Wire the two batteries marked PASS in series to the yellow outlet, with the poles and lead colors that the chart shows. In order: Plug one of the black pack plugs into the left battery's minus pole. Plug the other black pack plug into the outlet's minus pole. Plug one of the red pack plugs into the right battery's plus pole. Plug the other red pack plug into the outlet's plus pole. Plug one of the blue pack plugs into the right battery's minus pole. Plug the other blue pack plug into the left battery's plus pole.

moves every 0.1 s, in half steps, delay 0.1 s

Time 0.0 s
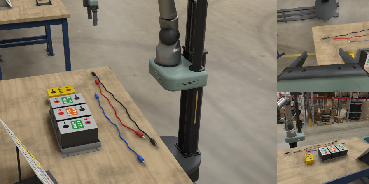C528 R440667770500600500534500406110e529596772

hold
B500505500
B500518500
B500534500
B500545500
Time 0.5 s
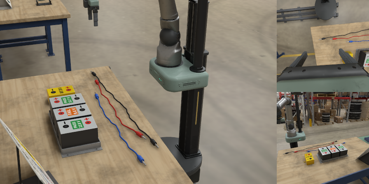C528 R442667763500600500534500406110e532596765

B500547500
B500540501
B500527501
hold
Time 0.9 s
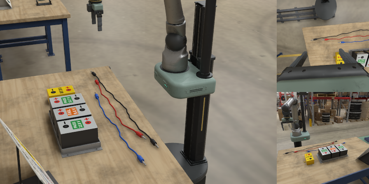C528 R448667746500600500534500406110e538596749

hold
hold
hold
hold
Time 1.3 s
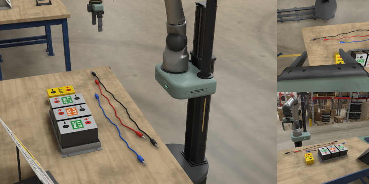C528 R448667746500600500534500406110e538596749

hold
R511508480501506496495
R522518454502514494489
R535532425503522490500
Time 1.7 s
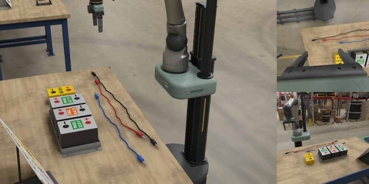C528 R451669741502600501529500404099e538596748

R546540404504528485495
R551544392504530483500
R554544392501532483495
R552546393498532483500
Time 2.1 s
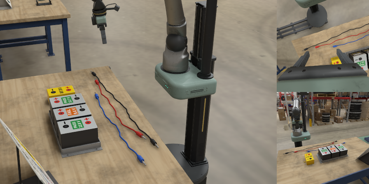C528 R462678719515599501507500400089e538598741

R551546392498532483495e495514442
R551546389498532483500
R552544390498532483494
R551544392495532483500
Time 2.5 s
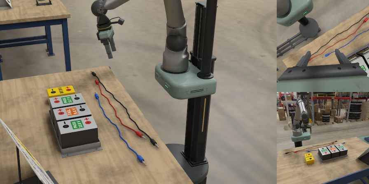C528 R473688695527596496482501402078e537601728

R551544389493532484495
R549546388493530484500
R549546388493530484495e501526444
R549544388491532485500e504528447
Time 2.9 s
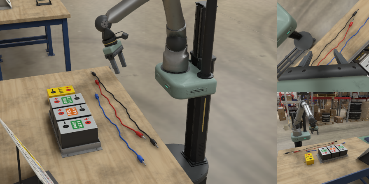C528 R484699671536592484459501409068e536606717

R549544388490532487494e505526453
R546544388488532486500e504526457
R546542385488532486495e504528457
R546542385487532487500e507528457
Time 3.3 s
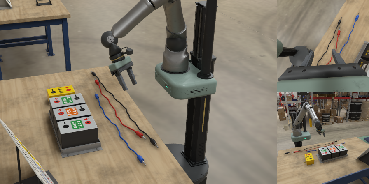C528 R495708646541586469438501421057e537612706

R545544387486532489495
R545544387486532489500
R543544389485532490495
R542546387483532492500e515536458
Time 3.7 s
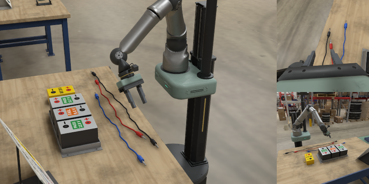C528 R506718621539579452421501438047e539619697

R541548392485532493494e518540455
R534544410487526494500e513536462
R524536432490520497495
R511526458493514499500
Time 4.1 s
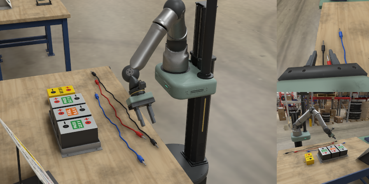C528 R514728601532572439411501455036e542627688

R506518477494508501500
R502508491
R500504497
hold
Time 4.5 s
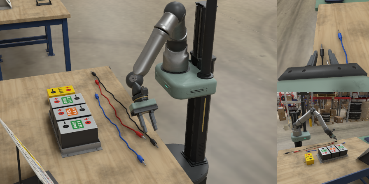C528 R515731598530571436409500458036e542629687

hold
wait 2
R505512494500500500494
R512528489
R514540486
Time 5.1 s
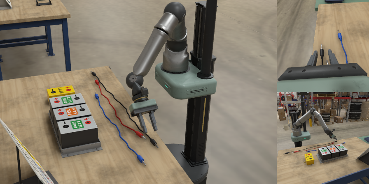C528 R516733597530571436409500458030e542631685

R511544486
R509538489
R503526493
R503516497
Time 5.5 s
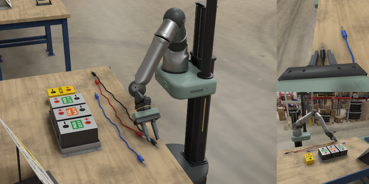C528 R518741595530571436409500458030e541636682

R501510498
hold
R500502500
R500502500500500500470
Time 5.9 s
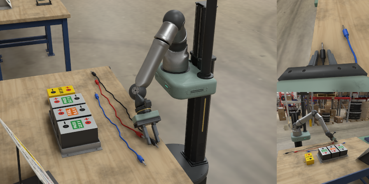C528 R518743594530571436409500458030e541637681

hold
hold
hold
hold
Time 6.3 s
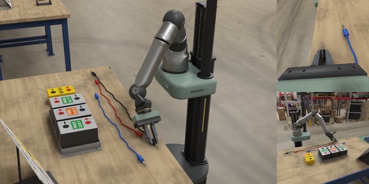C528 R518743595530571436409500458016e541637681

hold
R497492500e508498499
R493480499504498501500
R483464499509490505500
R468452502518482509500
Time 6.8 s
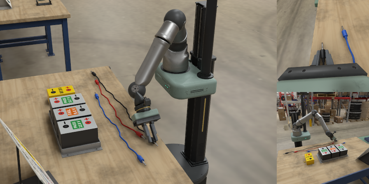C528 R516739594531573439411500455017e542636682

R450446508527472517500
R435446514534464522500
R428450519537460527500e491534480
R428454522536460532500e490540477
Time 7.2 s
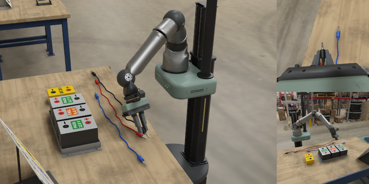C528 R503727597529589466425500434017e541639680

R431456522532460534500e485538480
R428458522528460535500e483536483
R427458521527458537500
R427458518523458539500
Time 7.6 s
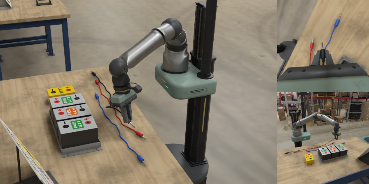C528 R487717602509599494449500414017e537647676

R422460514519460541500
R418460509517460542500
R413464499513460544500
R405466493509460546500
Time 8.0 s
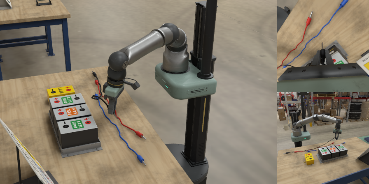C528 R469709604478597505478500402017e535651674

R397470484506460546500
R392476475504460547500
R385486464499462546500
R387496458495464542500
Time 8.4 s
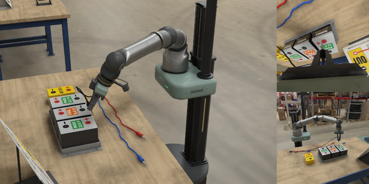C528 R446703599446584496508501400017e531656673

R403508461492470535500
R428514468494478526500
R458516479496486515500
R479518488497494507500
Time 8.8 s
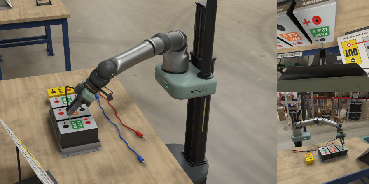C528 R429706592432572483525501403017e525662673

R494512495497498503500
hold
hold
hold
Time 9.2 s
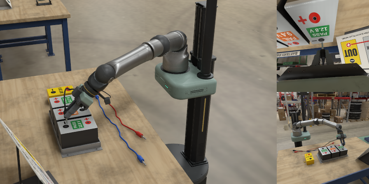C528 R428707591431570482526500403017e525663672

R496502502
R490506502
R492510501
R497510500e504510495
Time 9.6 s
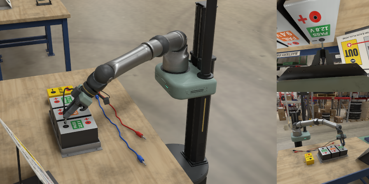C528 R427708591431570482525500403017e524664673

R500508500
R500508500
R499512502
R500518500
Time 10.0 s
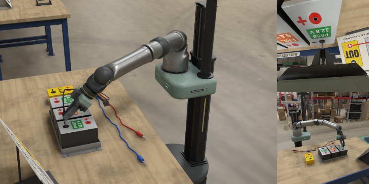C528 R427710592431571482525500403017e525666672

R501528498
R500534500
R500536500
R500540500
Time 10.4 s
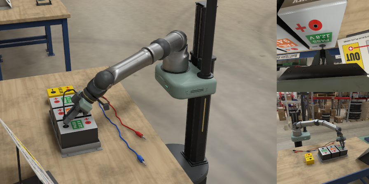C528 R427716592431570482526500403017e526668671

R498536499
R498532499
R498512499
R498502499
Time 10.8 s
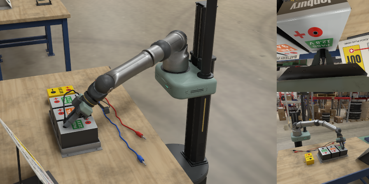C528 R427718592431570482526500403017e526669671

R498496499
R500494500
R500492500
hold
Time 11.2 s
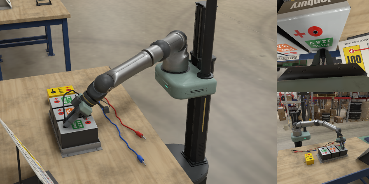C528 R427718592432571482525500403017e526669671

hold
R500500500
hold
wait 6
R500500500500500500519
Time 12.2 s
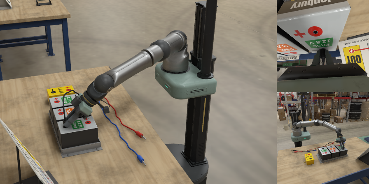C528 R427718592431571482526500403017e526669671

hold
hold
hold
R503498500
R513484503
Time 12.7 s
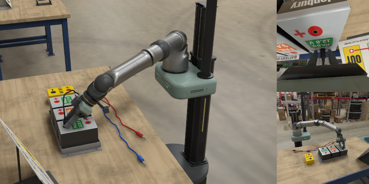C528 R427718592431571482526500403036e526668671

R526468513501498498500
R538464536502494491500
R545472559504488483500
R548486587509480473500
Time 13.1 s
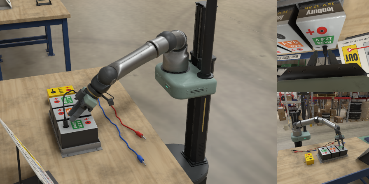C528 R435711599437575480530499405036e535652674

R546498606514474467500
R542504613516472464500
R540506617520472462500
R536510618522472464500
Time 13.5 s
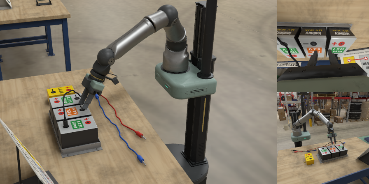C528 R444712623463590479549500413036e532628690

R530512619523472465500e465454559
R525514623525472466500e467468548
R522516623526472467500e466478539
R518518625528472469500e466486532
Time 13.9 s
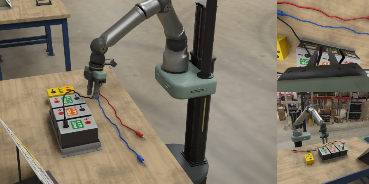C528 R451715650489599490567500426036e525619702

R514518627531472471500e470494525
R511520627531472474500e471500517
R508520627533472475500e473506511
R504520629534472476500e475510506
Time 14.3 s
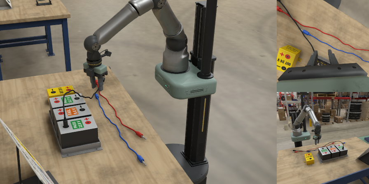C528 R454719677509599513582500443036e519618706

R501522629535472479500e477512500
R498522630536472480500e478514495
R496520630537472483500e481516492
R494520629537472486500
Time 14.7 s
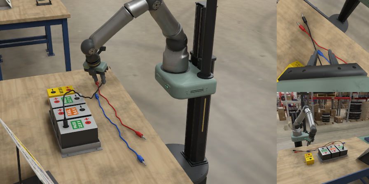C528 R454723705517590540592500462036e515620706

R494522629538472487500
R492524627539472490500
R493522620539474493500
R494522600532478495500
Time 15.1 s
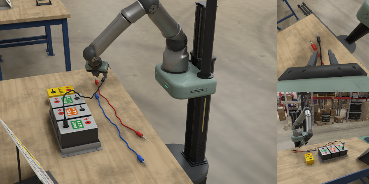C528 R453728732512574566598500482036e512624704

R493522576525482497500e494530472
R494518549516488500500e496526473
R497514523510494500500e495518483
R497508510e496510492
